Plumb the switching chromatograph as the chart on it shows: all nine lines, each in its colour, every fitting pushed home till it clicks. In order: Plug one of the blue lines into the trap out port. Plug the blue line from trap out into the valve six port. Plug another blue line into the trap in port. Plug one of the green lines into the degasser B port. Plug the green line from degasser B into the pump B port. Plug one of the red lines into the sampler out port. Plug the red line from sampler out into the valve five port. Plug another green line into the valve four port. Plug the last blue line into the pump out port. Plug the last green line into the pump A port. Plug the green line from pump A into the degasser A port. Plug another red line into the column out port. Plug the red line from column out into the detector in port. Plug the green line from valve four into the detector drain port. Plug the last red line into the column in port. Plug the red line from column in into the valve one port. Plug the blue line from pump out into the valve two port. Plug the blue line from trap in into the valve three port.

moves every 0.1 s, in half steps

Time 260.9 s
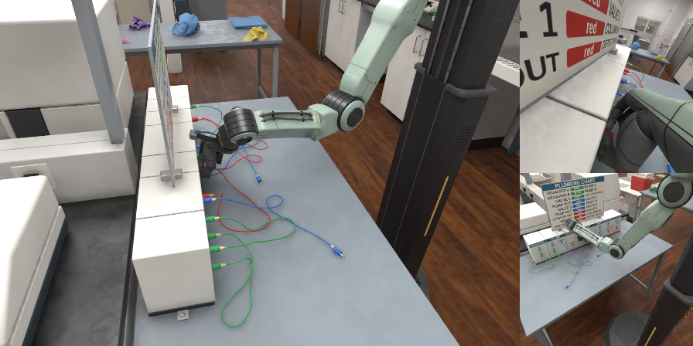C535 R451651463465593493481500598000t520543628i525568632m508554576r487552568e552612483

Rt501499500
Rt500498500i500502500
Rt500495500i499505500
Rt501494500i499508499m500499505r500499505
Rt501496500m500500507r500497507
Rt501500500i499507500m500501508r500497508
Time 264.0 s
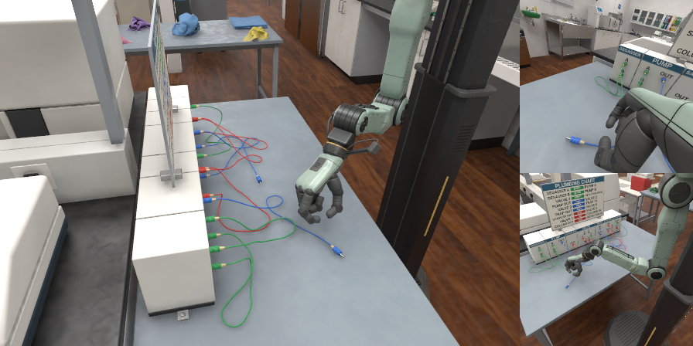C535 R534656414517593468411501455008t523537629i524576630m508552589r487549580e599625517

R514536490
R504522499498498500500
hold
R500504500
hold
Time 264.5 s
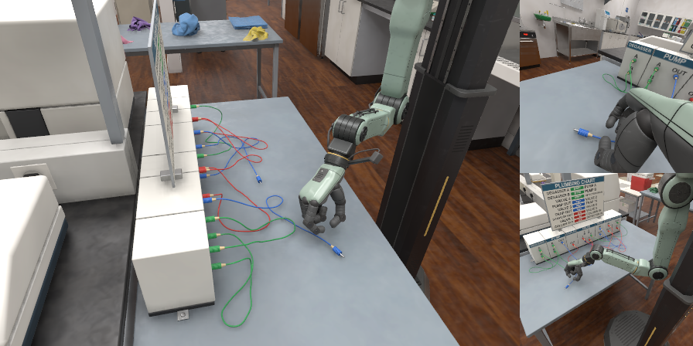C535 R536661413518593468413500451008t523537629i524576630m508552589r487549580e600625518

hold
R504502487500496500500
R511506473500492500500
R515516460500490498500
R518526456500490498500
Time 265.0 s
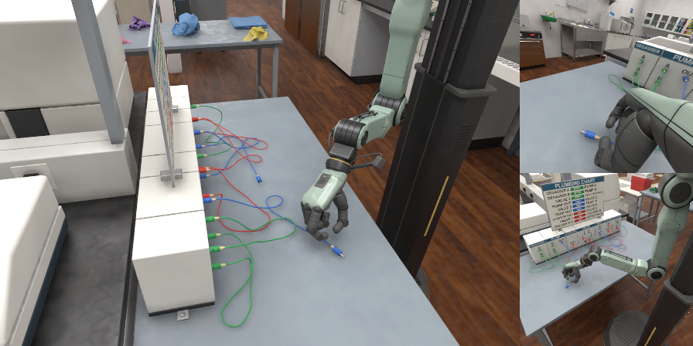C535 R537662409519593468415500448008t523537629i524576630m508552589r487549580e598625515

R516534468500494500500
R509536483
R505530497
R502518500t500501500i500499500
R500508500t500505500i501495500
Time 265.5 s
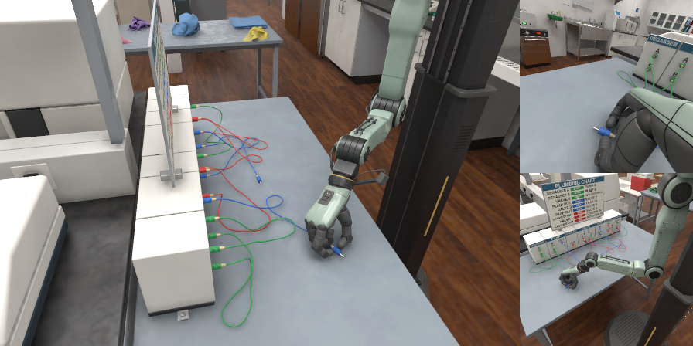C535 R540671403521593469417501445008t523537629i524576630m508552589r487549580e597625514

R500504500
Ri500495500
Ri500496500
Ri500496500
Rt499498500i500499500
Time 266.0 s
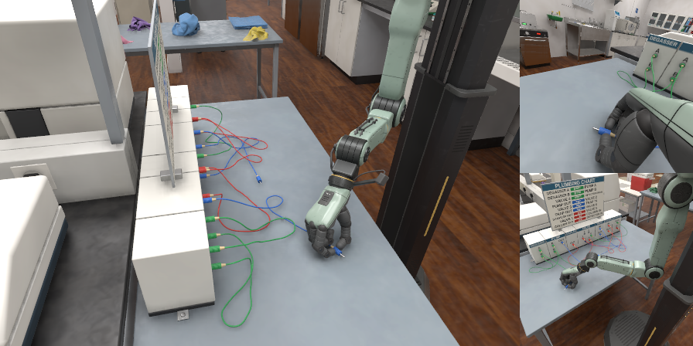C535 R540671403521593469417500445001t523541628i524570631m508552589r487549580e597625514

Rt500501499i501498499m500500498r500500498
Rt500504498i501496497m500500496r500500496
Rt500506497i501495497
R500498500t500507497i501494497m500500496r500500496
R500492500i501494497m500500496r500500497
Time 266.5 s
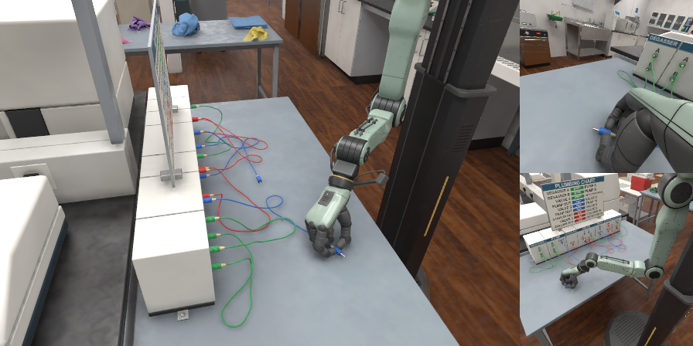C535 R540671403521593469417501445000t523542627i525568629m508552585r487549575e597625514

R500480500t501505499i501495499m500500496r500500497
R498468502t500503500i500497500m500500496r500501497
R493452507500504500500m500500496r500501497
R483442515500510498500r500501497
R461446536503526496500t501505498i501495498m500500497r500501497
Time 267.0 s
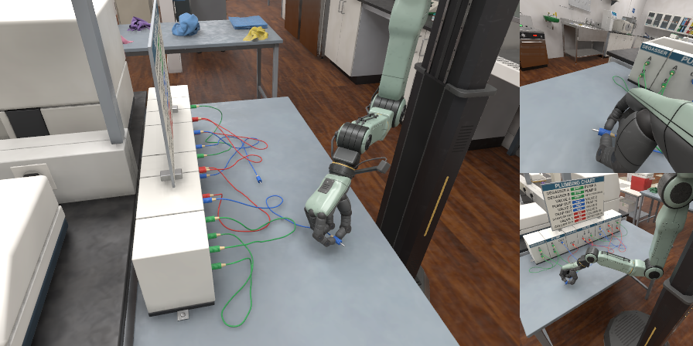C535 R539661405520593468415501448000t522542628i524568631m508553579r487550571e596625513

R439454556505542495500t501506497i501494497m500501497
R428460573507552495500t501507497i501493497r500501498
R423466580505558495500t501508497i501493496m500501499r500501499
R423470582505562497500i501492496
R421470581504564499500t502510496i502491495
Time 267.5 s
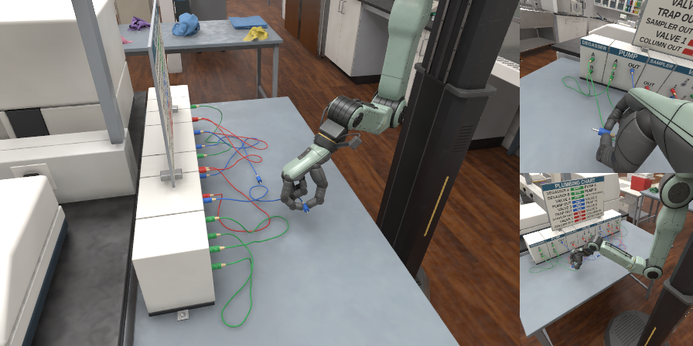C535 R519650424508593464400507494000t522542628i524568631m508554576r487551568e596625513

R419470581502566498500
R419474579502568498500
R419476579502570500500
R419476577502570502500
R417478577503572505500
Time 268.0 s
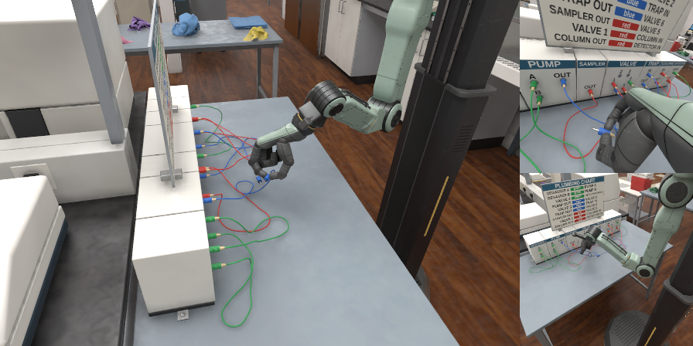C535 R497643446486593465416508554000t523543629i525568631m508554576r487551568e589625505

R418478575503572505500
R420480573505572505500
R422484572507572505500
R428490564508566503500
R433496555509558504500
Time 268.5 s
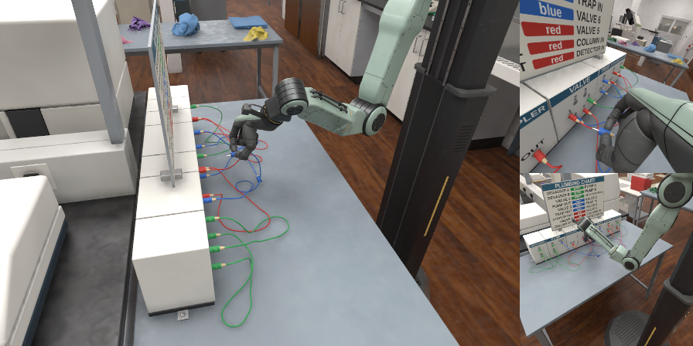C535 R475638466466593484467504594000t523543629i525568631m508554576r487551568e571621494

R441510534508540501500
R449524513504522499500
R464524500
R478516496502502500500
R492508499
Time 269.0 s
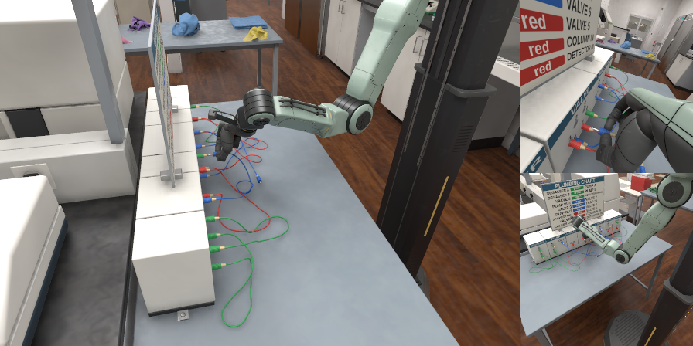C535 R463642471464593495487500599000t523543629i525568631m508554576r487551568e560617488

R498502500500500500500t501507497i501493497r500501499
Rt501504498i500496498
R500500500
R500500500
R494500499i501495498
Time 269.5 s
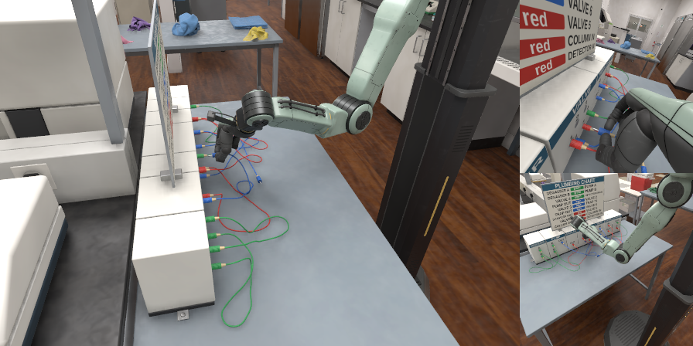C535 R462643471464593495487500599000t523542629i524568631m508554576r487552567e560617488

R486500498
R477500494
R471500493500500498500
R474500495
R480500497
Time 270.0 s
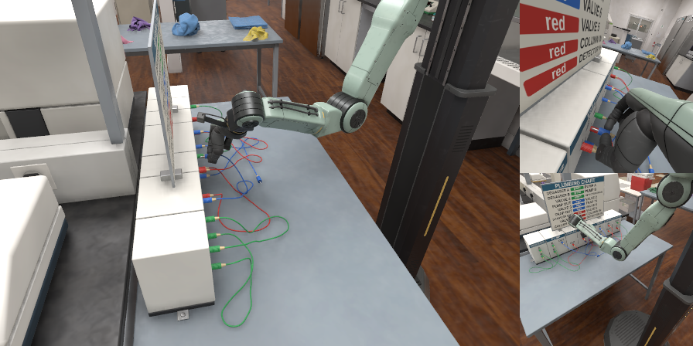C535 R457643469465594495487500599000t523542629i525568631m508554576r487552567e555614486

R486500498
R490498498
R492498499
R494500499
Rt501505498i501495497r500499501
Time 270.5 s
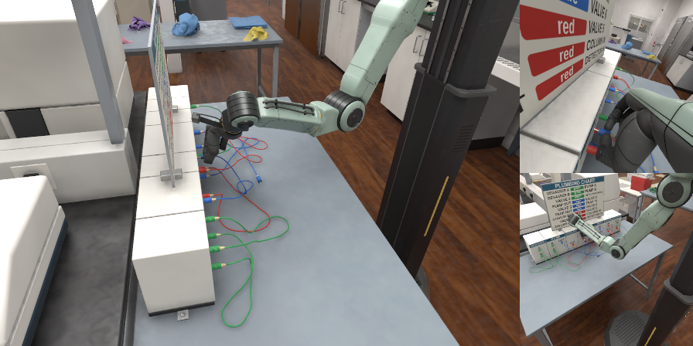C535 R454643469465593495487500599000t523542628i525568631m508554576r487552567e553613485

Rt501506498i501494497
Rt501507497i501493496
Rt501508497i501492496
Rt502511495i502489494
R498500500500496500500t503518490i504483489m500500501r500500501
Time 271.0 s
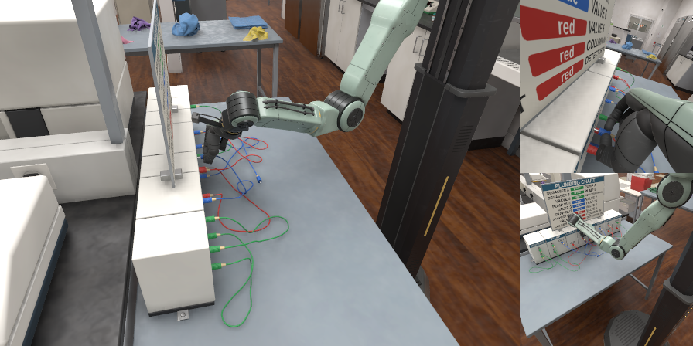C535 R454643469465593495487500599000t523542629i524568631m508554576r487551568e553613485

R498498500500492500500t504523487i505479486
R494498499r499500500
R488498498i505479486m500500499r500500499
R482498497
R479500494i505478485
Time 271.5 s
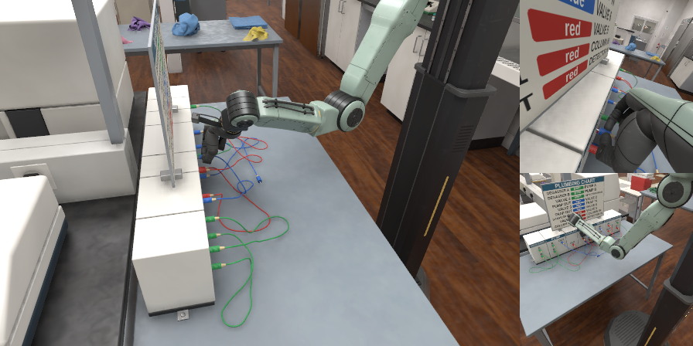C535 R453643468465594494483500599000t523543629i524567631m508554576r486551568e553613485

R477498494
R475498493
hold
Rt504522487
hold
hold
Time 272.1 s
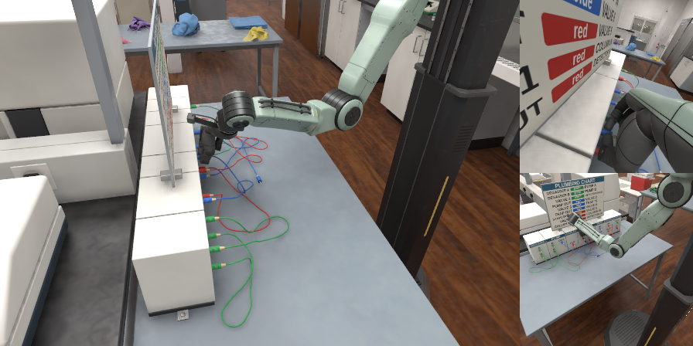C535 R451643468465594494483500599000t520544628i524568631m508554576r487551568e551611484

Rt503512494i503488493
Rt501500500i500499500
Rt501499500i499500500
Ri498501500
Rt501499500
Rt500498500i500502500
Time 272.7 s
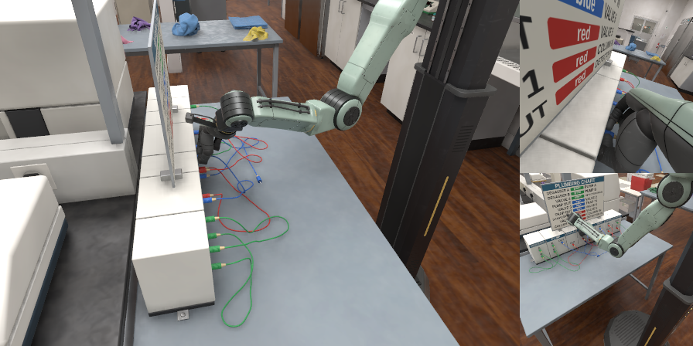C535 R450642467465593494484500599000t521542628i524569632m508554576r487551568e550611484

Rt500494500i499506500m500500501r500500501
Ri499508499m500499506r500498506
R496500499t501497500m500498509r500499506
Ri499505500m500498509r500499506
Rt502500500i500501500m499500508r500499507
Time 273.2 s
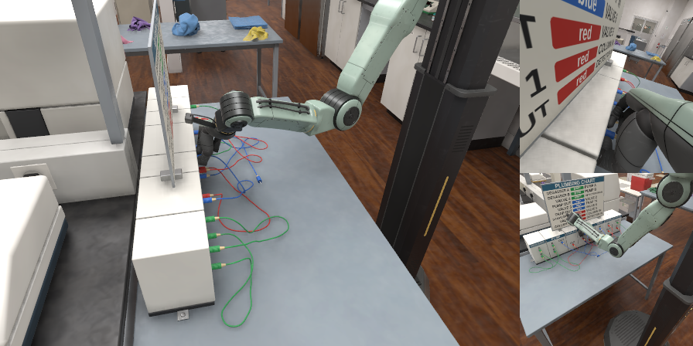C535 R449642467465593494483500599008t521537628i523577630m508551585r487550574e550611484

R502500500t502503499i501496499m499501504r500499505
R506498501t502507497i501492497m500501498r500500499
R510496502t502510496i502489496m500500496
R516488503t501506498i501493498
R524474504t500496503i499504503m500499504r500499504
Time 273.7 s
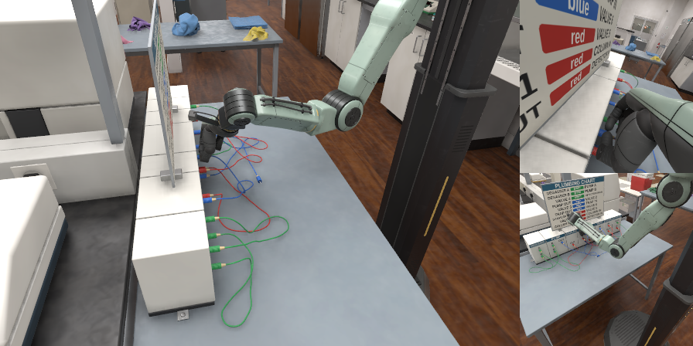C535 R452640468465593494483500599000t523545625i525567627m508552584r487549575e552612485

R533462508500496498500t499492503i498509503m500499504
R541456511499490496500i498508503m500500503
R542466518493478493500m500501502
R537486523490458486500t500499500
R534504526489442482500
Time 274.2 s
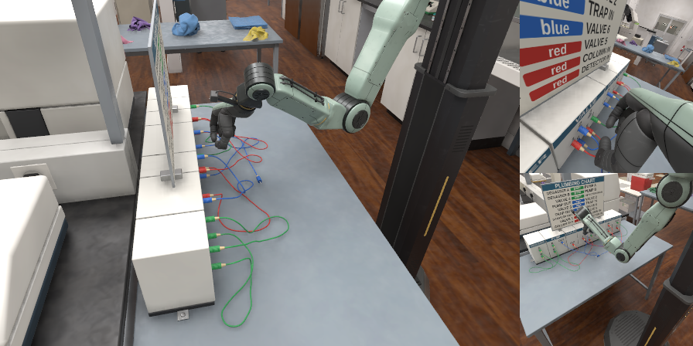C535 R463633471475595482460507591009t522536629i523576631m508552589r487548579e559617491

R534514528491434484500i500500499
R536520527492430486500
R540524527494428489500
R540526527493428495500
R538530527494430499500
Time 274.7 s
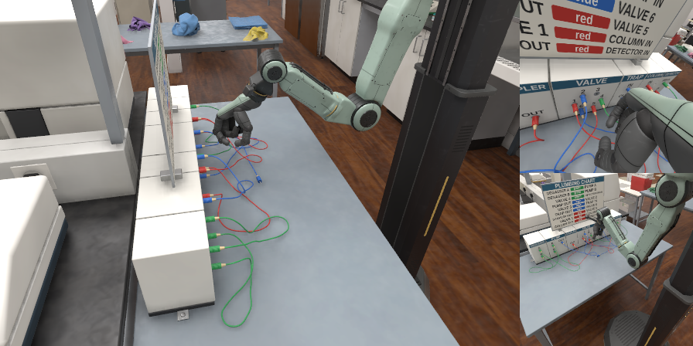C535 R474639478503595468413518546009t522536629i523576630m508552590r487548579e572623504

R538532527496434501500
R538534527493436507500
R536536527492438511500
R536538527491444515500
R536544525489448518500
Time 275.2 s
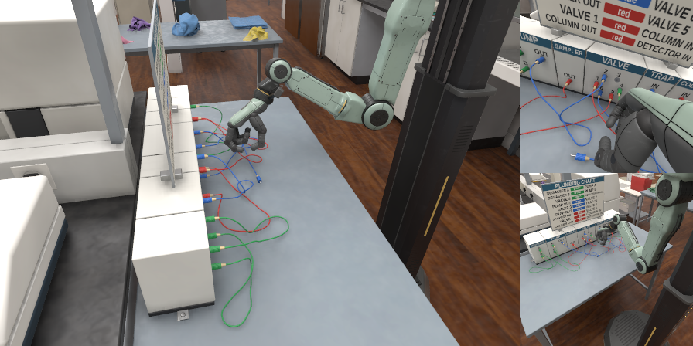C535 R485649485513594467401510489009t522536629i523576630m508552590r487548579e586625511

R533550522489460516500
R523556516492472513500
R513548508494484509500
R506534503
R500518502
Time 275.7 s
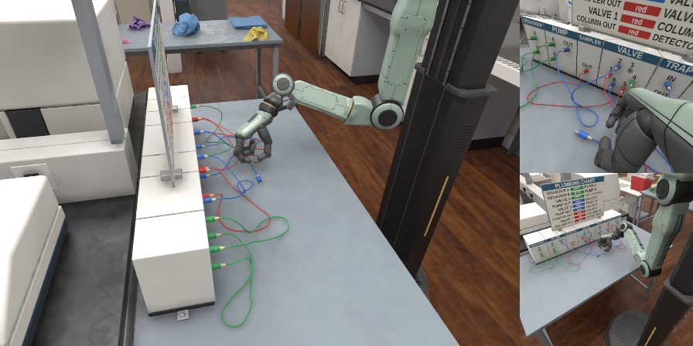C535 R489660488511593464405500470009t522536629i523576630m508552590r487548579e594625511

R500506500
hold
hold
R504502489t500499500i500501500
R507504475502502500500
R511510461502504500500i500501500
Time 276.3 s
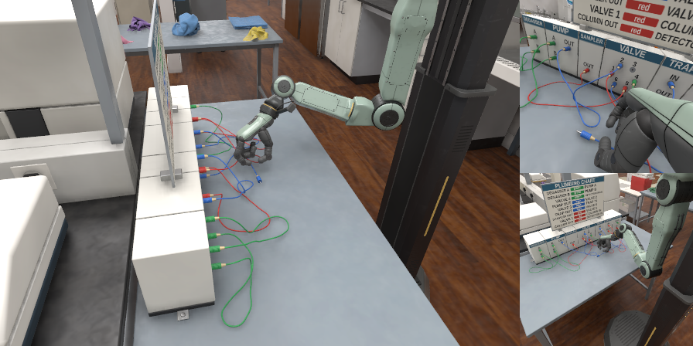C535 R490661486511593464404500471009t522536629i523577630m508552590r487548579e595625511

R514518454500504500500t500499500
R510532467
R505542485
R503534496
R500520500t500502500i500499500
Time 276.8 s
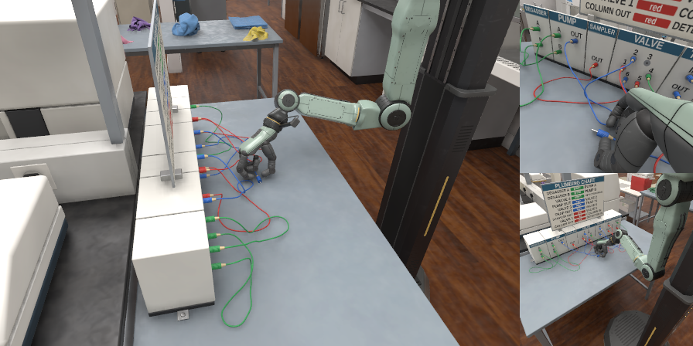C535 R492669478511593465404501473011t522535628i523577630m508552590r487548579e600625511

R500510500t500505500i500495500
R500504500
Ri501495500
Ri501495500
Ri501495500
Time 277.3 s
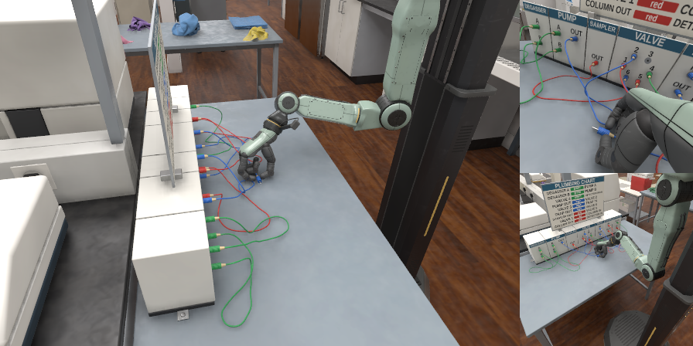C535 R492671478510593464404500473003t522540629i524572631m508552590r487548579e600625511

Rt500501500i500495500
Rt500503500i500495500
Rt500501499i500499499
R500500500t501504498i501496498m500500498r500500498
Rt501507497i501493496m500499496r500500496
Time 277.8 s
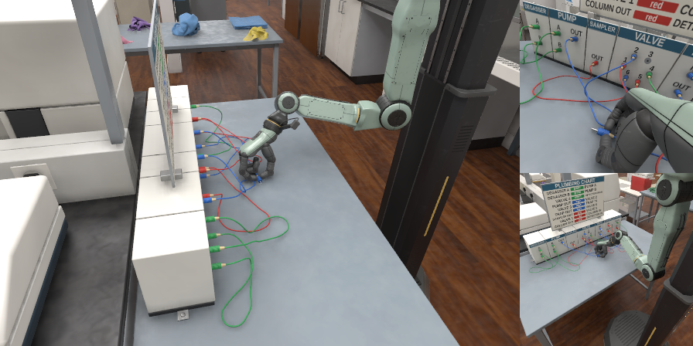C535 R492670478510593464404500473000t522541628i525568631m508552589r487548579e600625511

hold
Rm500500496r500500496
R500496500t501509496i502492496m500500496r500500497
R500492500t501510496i502491496m500500496r500500497
R500484500m500500496r500501497
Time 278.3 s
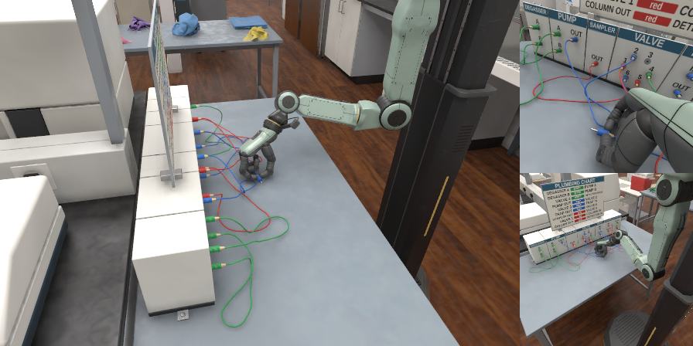C535 R492670478510593464404500473000t522542628i525567630m508552583r487548573e600625511

R500472500i501491495m500500496r500501497
R496450499500506498500
R492432501499512494500m500500497r500501497
R483422503496524489500
R475422504495540483500m500501498r500501498
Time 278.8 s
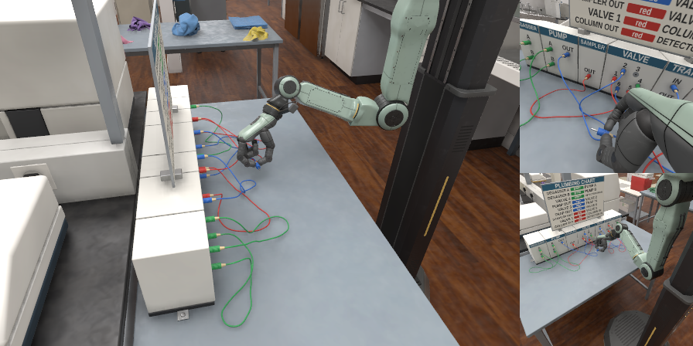C535 R490655479510592462402504483000t522542629i525567631m508552578r487550569e596625511

R469428505493552481500
R469438505491558480500m500502499r500501499
R469446505491562480500
R469456505491566480500
R469466505489568480500
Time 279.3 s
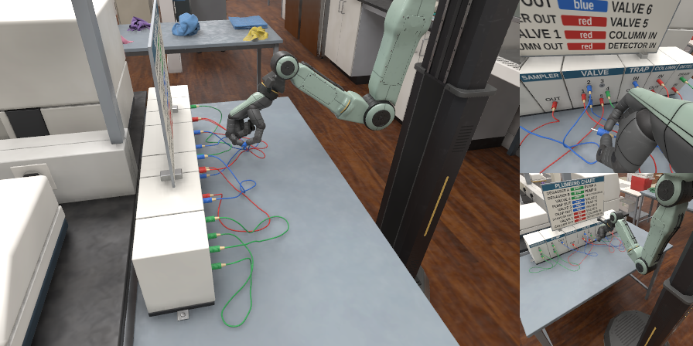C535 R481638480502587451410523537000t522542629i525567631m508554576r487551567e584625510

R469476503489568482500
R469484503491570484500
R469494503493572484500
R467500500495570485500
R467510500498566487500
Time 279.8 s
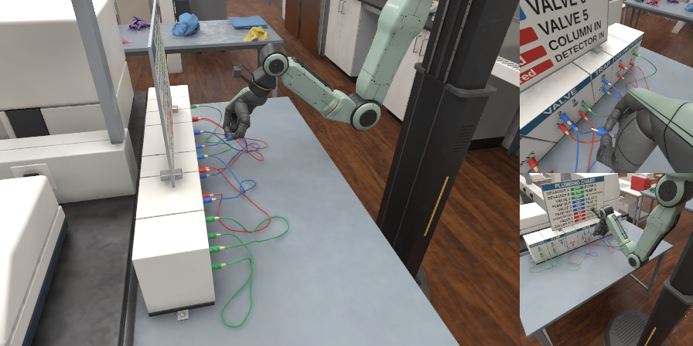C535 R472635480480584449456539581000t522542629i525567631m508554576r487551567e571622505

R467518500502560488500
R464528496502542490500
R461532493501522492500
R468528494501508494500
R480518497
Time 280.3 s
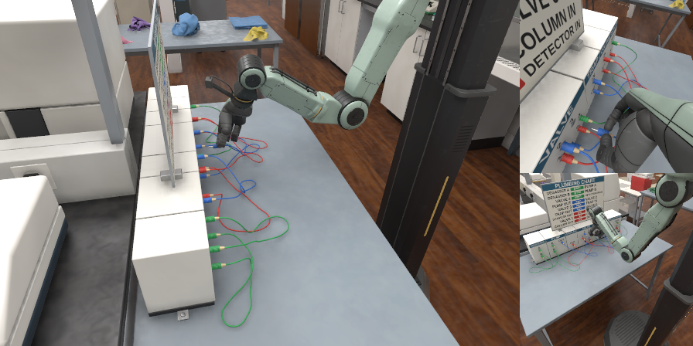C535 R462642480472586458489541591000t522542629i525567631m508554576r487551567e560619500

R492508499500500500500
hold
hold
R500500500
R498500500
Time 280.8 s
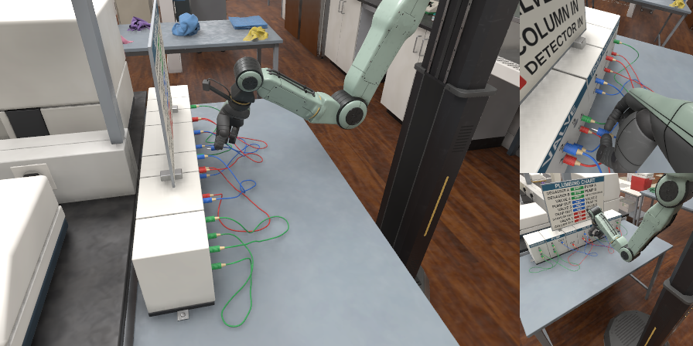C535 R461643480471586458489541591000t522542629i525567631m508554576r487551567e559618500

R494500499
R486498498
R476498496500498498500
R470498495
R472500495
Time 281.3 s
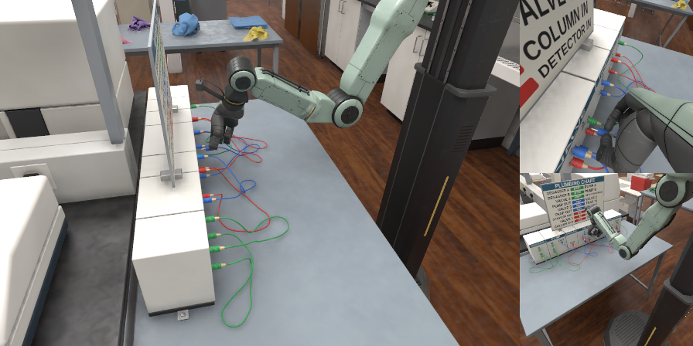C535 R456643479473586458488541591000t522542629i525567631m508554576r487551567e555616498

R480500497
R486498498
R490498498
R492500499
R494500499
